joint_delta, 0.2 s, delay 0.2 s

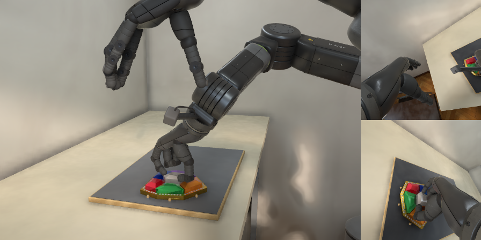R joints 121 26 -116 96 69 -81 109, 604 -151 35, 0 0 -100, 81 -59 0, 23, tips 16 21 107, 17 73 108, 6 45 63, -10 42 56, -22 42 51. L joints 123 23 -74 85 73 -98 59, 585 69 277, 0 0 -100, -100 0 0, 96, tips 15 12 123, 21 -106 124, 4 -106 125, -13 -107 122, -28 -104 102. Torso joints 147. Camera 493 525 321, 13 -97 -22, -99 -13 -1

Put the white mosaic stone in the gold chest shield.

R492498498498493504505485t500511497i502490496m500500500r500500500l500500500
